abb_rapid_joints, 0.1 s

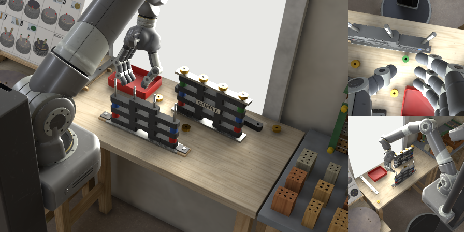R joints 11 49 34 91 -48 82 -93, 557 113 983, -34 -6 -94, -18 98 0, 35, tips 0 -31 175, 30 27 178, 0 27 177, -30 27 177. Torso joints 847. Base. Camera -554 -716 1975, 66 40 -63, 56 -83 6
MoveAbsJ [11.3,48.5,34.0,90.7,-47.6,82.5,-93.4], vmax, fine, tool0;
g_MoveTo 35.0;
Set_thumb [0.0,-31.0,175.0];
Set_index [30.3,27.1,177.5];
Set_middle [0.0,27.3,177.3];
Set_ring [-30.3,27.1,177.4];
Set_torso [847.0];
Set_base [0.0,0.0,0.0];

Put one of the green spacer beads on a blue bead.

MoveAbsJ [11.7,50.8,34.5,91.0,-48.7,80.0,-91.4], vmax, fine, tool0;
g_MoveTo 37.8;
Set_thumb [0.0,-32.2,175.3];
Set_index [30.3,29.3,177.7];
Set_middle [0.0,29.5,177.5];
Set_ring [-30.3,29.3,177.6];
